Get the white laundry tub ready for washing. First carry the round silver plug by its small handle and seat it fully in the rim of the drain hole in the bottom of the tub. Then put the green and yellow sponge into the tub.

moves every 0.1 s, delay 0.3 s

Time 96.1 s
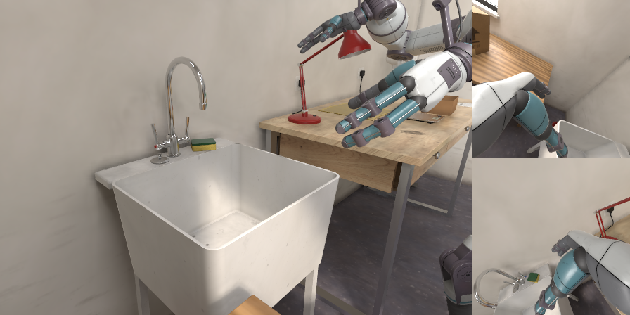C521 R567502552424554464470520593119t521486652i530630654m506630655e688506626 L549529380427556540540487591119t521513652i530370654m506370654e669565324

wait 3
R500500499499500500500
R499499497498500500500e498498500 L500500500
R499499496497500500500e498497500
R499498496497500500500e499497501
R499499496496500500500e499497500
R499498495495500500500e498496500
R499498494495500500500e499495501
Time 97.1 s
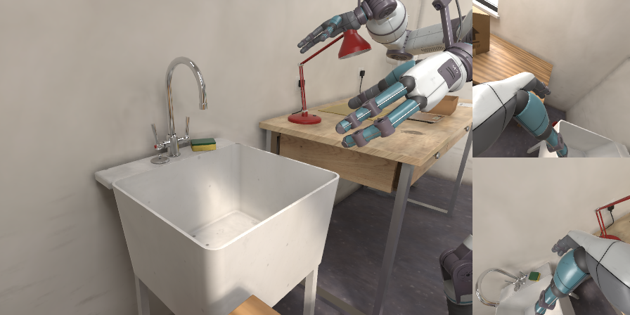C521 R567502550424553462470523593119t521486652i530630654m506630655e687505626 L548529380427556540540487591119t521513652i530370654m506370654e669565324

R498499493494501500500e497494501
R498497493493501501500e497493500
R498498493493501500500e498493501
R499497492492501500500e498492501
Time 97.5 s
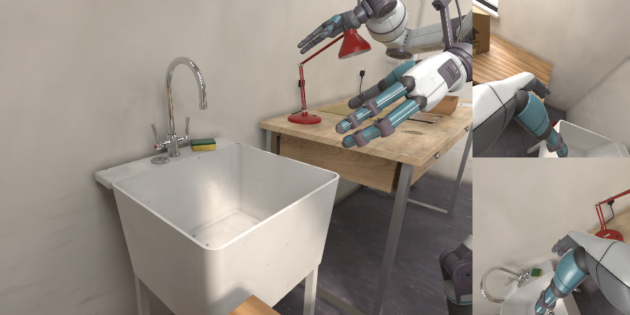C521 R566501547424550459470530591119t521486652i530630654m506630655e686503626 L549529380427556540540487591119t521513652i530370654m506370654e669565324

R499495492491501500500e499491501
R500498492491501499500e499493501
R499496492491501499500e499491501
R499498491490501499500e499491501
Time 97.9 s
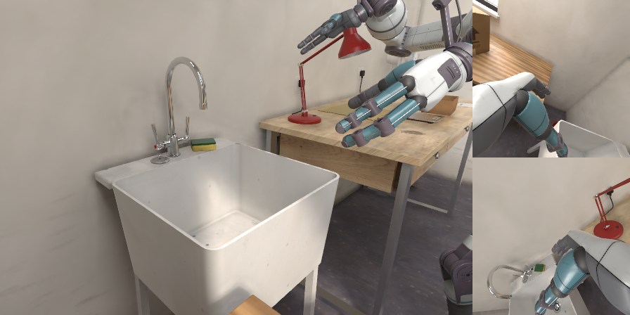C521 R566500544423545455472539588119t521486652i530630654m506630655e685501626 L548529380427556540540487591119t521513652i530370654m506370654e669565324

R500496492489502499500e500489501
R500497492489503498500e499490502
R500495493489503498500e498491501
R501497493488503498500e500492501
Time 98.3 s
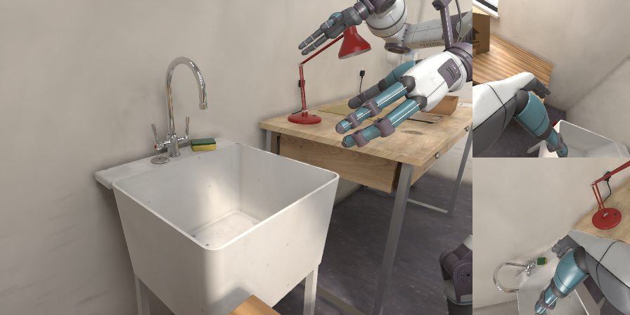C521 R565498540422539451474551582119t521486652i530630654m506630655e684497626 L548529380427556540540487591119t521513652i530370654m506370654e669565324

R501496494488503498500e502489501
R501495494487504498500e502489501
R501496494487504497500e501490501
R502498495487504497500e503491501
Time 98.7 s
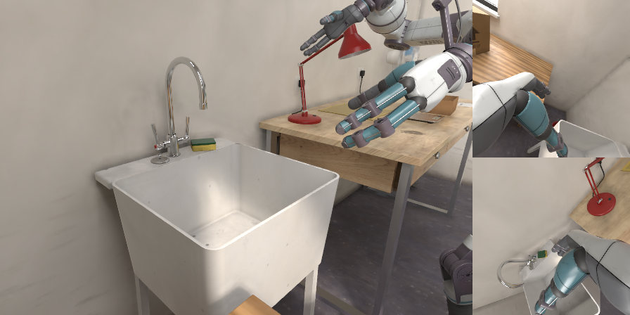C521 R566496537421533448480565573119t521486652i530630654m506630655e684493627 L548529380427556540540487591119t521513652i530370654m506370654e669565324

R502496496487505497500e503490501
R502496497486505496500e504489501
R502496497486505496500e504490501
R503497497486506496500e503494501
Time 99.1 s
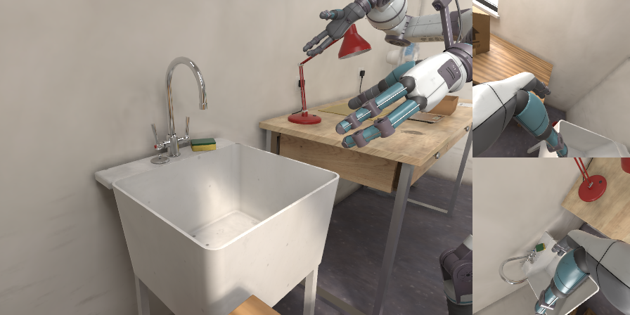C521 R566494535418525448488580558119t521486652i530630654m506630655e685489627 L548529380427556540540487591119t521513652i530370654m506370654e669565324

R504496497486506496500e504494501
R503498498486506495500e504494501
R503495499487506496500
R504497499487506495500e506492502
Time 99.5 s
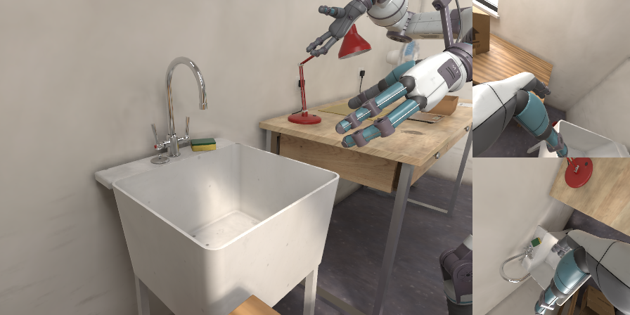C521 R567493533415519451497591541119t521486652i530630654m506630655e686486627 L549529380427556540540487591119t521513652i530370654m506370654e669565324

R504497499486506495500e508492502
R504496499486507495500e507493502
R504497499486507495500e505495501
R504497499487507495500e505496502
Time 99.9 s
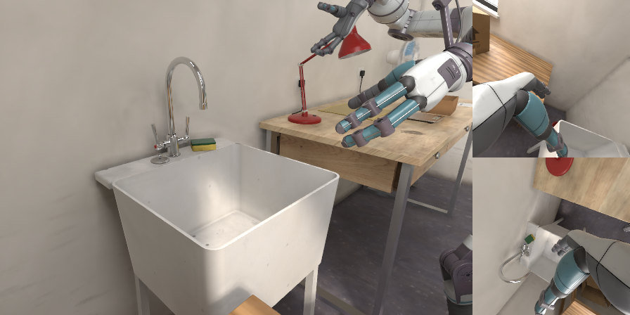C521 R568491533412516455505597525119t521486652i530630654m506630655e689483628 L548529380427556540540487591119t521513652i530370654m506370654e669565324

R503497500487506495500e505497501
R503497500488506495500
R504497500488506495500
R504497499488505496500
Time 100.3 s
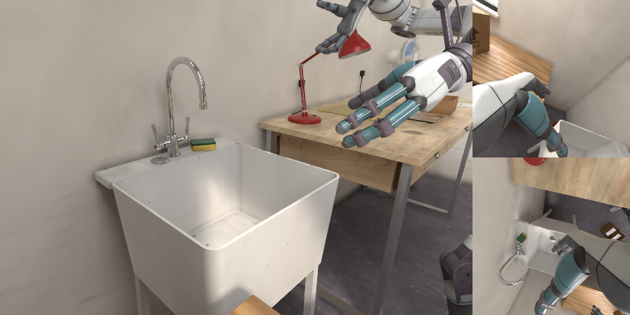C521 R570489533409514462514599504119t521486652i530630654m506630655e691481628 L549529380427556540540487591119t521513652i530370654m506370654e669565324

R504497500489505496500e506496502
R504498500490505496500e505497501
R503497499490505496500e504498501
R503500499490504495500
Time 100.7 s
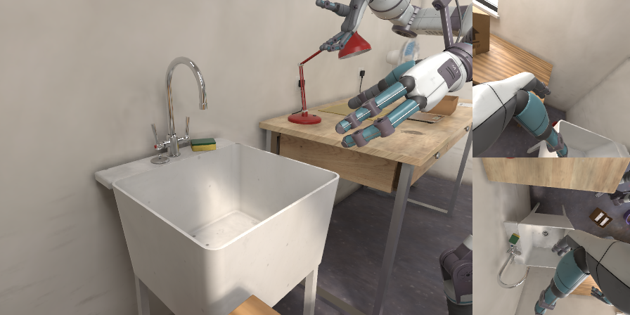C521 R571488533407514468520597485119t521486652i530630654m506630655e693480628 L549529380427556540540487591119t521513652i530370654m506370654e669565324

R502496499491504496500
R502498500492504497500
R503498500493504497500
R503498500493503497500
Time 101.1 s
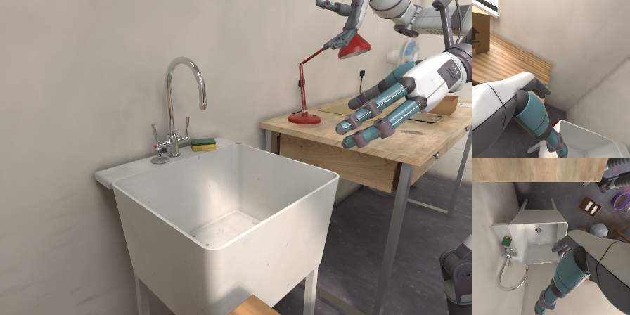C521 R573487533405516473525591467119t521486652i530630654m506630655e695480628 L548529380427556540540487591119t521513652i530370654m506370654e669565324

R502498499494502498500
R501499499495502498500
R501499499496502498500
R501499500497501498500
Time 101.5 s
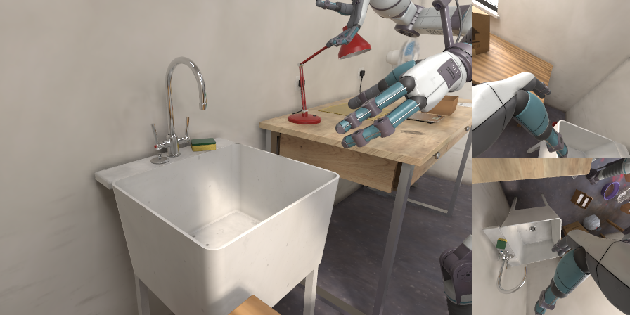C521 R574487533405518476527587458119t521486652i530630654m506630655e696480629 L549529380427556540540487591119t521513652i530370654m506370654e669565324

R501500500498501499500
hold
R500500500499500500500
hold
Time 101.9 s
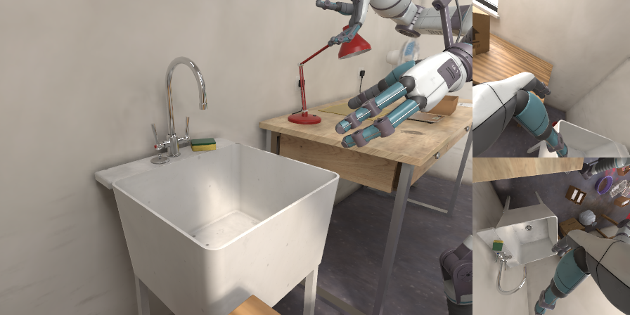C521 R574486533405519477528584453119t521486652i530630654m506630655e696480629 L548529380427556540540487591119t521513652i530370654m506370654e669565324

hold
hold
R500500499
R499500496499500499500
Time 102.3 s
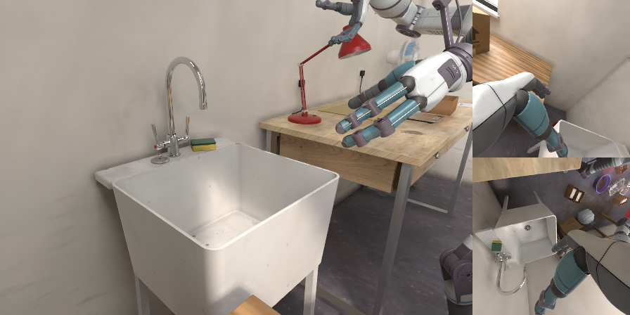C521 R574486533404519477528583452119t521486652i530630654m506630655e697480629 L548529380427556540540487591119t521513652i530370654m506370654e669565324

R498500492497499499500
R497501487495498498500
R495501482493497497500
R494500476492496496500
R493499471490496496500
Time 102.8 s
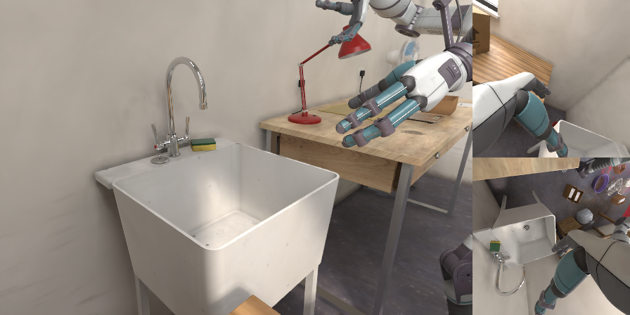C521 R574486531405519476529581450119t521486652i530630654m506630655e694480628 L549529380427556540540487591119t521513652i530370654m506370654e669565324

R492499468488496495500e478493496
R492498464486496494500e477490495
R491496460484496493500e473491493
R490496458483496491500e469491491
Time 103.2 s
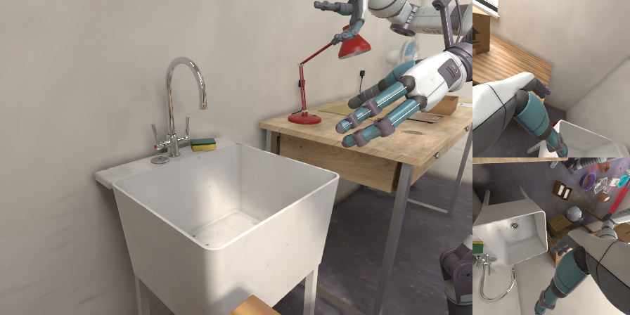C521 R571486520407521469537572441119t521486652i530630654m506630655e686478627 L549529380427556540540487591119t521513652i530370654m506370654e669565324

R489495456482496490500e467489489
R487494454482497489500e465489488
R486494453481498488500e464488486
R484493453481500487500e463488484
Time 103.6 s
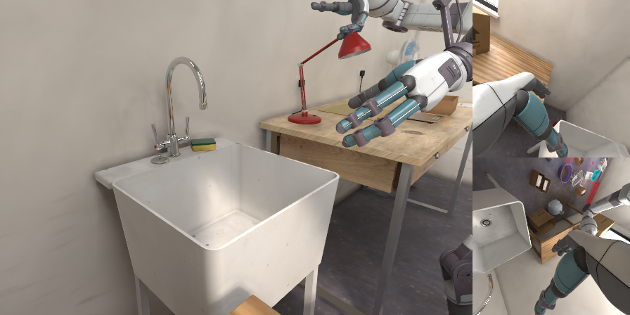C521 R568485502412524459547552429119t521486652i530630654m506630655e673474623 L549529380427556540540487591119t521513652i530370654m506370654e669565324

R482493454481502486500e462487481
R479494455481503485500e462486479
R477496457482505484500e463484477
R474499458483507483500e463481474
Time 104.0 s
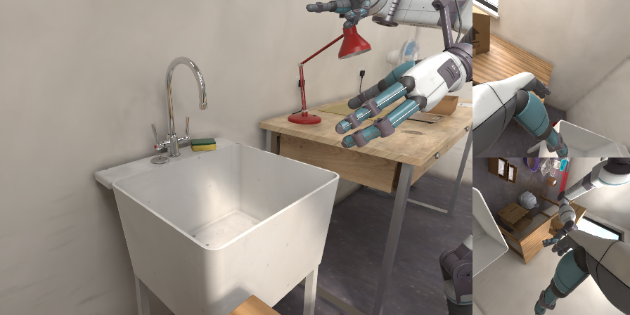C521 R560482480418529451555517418119t521486652i530630654m506630655e657468616 L549529380427556540540487591119t521513652i530370654m506370654e669565324

R471503460484508483500e463483472
R469505462485510483500e465483471
R467509466487512483500
R466512469489514484500
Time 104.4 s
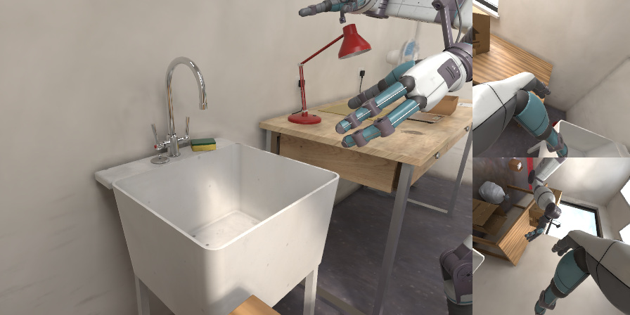C521 R551482464421536450548487413119t521486652i530630654m506630655e642460605 L549529380427556540540487591119t521513652i530370654m506370654e669565324

R466515473491515484500
R466519477492516485500e473479464
R466521481494517486500e475480463
R467523485496518486500e477481463
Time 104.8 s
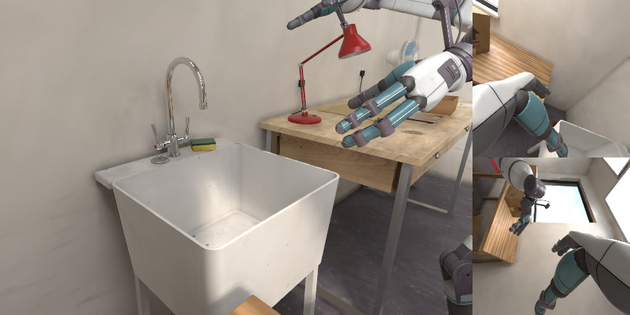C521 R536488449423549459522460411119t521486652i530630654m506630655e628452591 L548529380427556540540487591119t521513652i530370654m506370654e669565324

R469524489497519487500
R471527494498519489500
R474523497499518491500
R477523500500518492500
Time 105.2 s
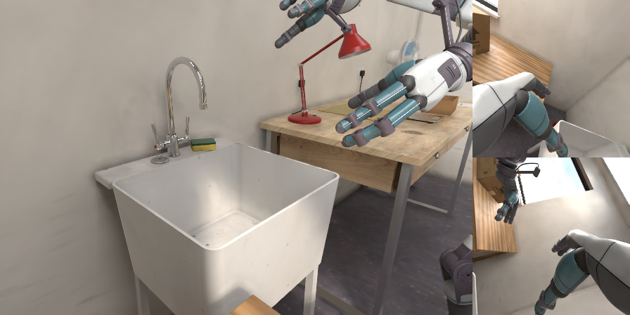C521 R523496443426561472494452412119t521486652i530630654m506630655e618444576 L548529380427556540540487591119t521513652i530370654m506370654e669565324

R480522502501517493500
R481519504502516494500
R484516505502515495500
R487514507502514496500
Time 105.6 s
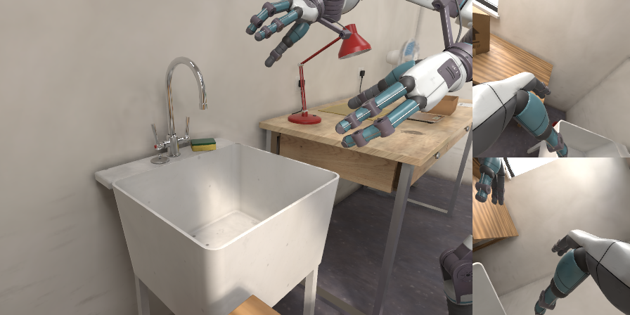C521 R513507443430571490466454418119t521486652i530630654m506630655e612438562 L549529380427556540540487591119t521513652i530370654m506370654e669565324

R490513507502512497500e495489476
R491510507502510498500
R493507505502509498500
R496507504502507498500
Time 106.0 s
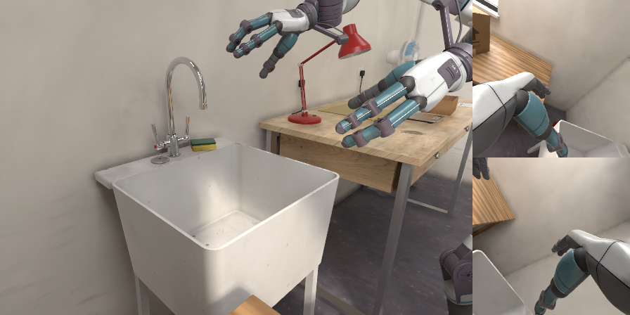C521 R507514446435576505446459426119t521486652i530630654m506630655e609434552 L548529380427556540540487591119t521513652i530370654m506370654e669565324

R497503503501505499500
R498502503
hold
hold
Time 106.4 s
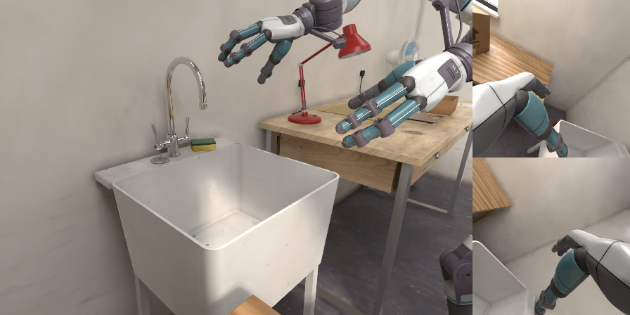C521 R504517448438577515437462432119t521486652i530630654m506630655e608432547 L548529380427556540540487591119t521513652i530370654m506370654e669565324

hold
R500500499
hold
R500505500e497509503 L500504500e499509506
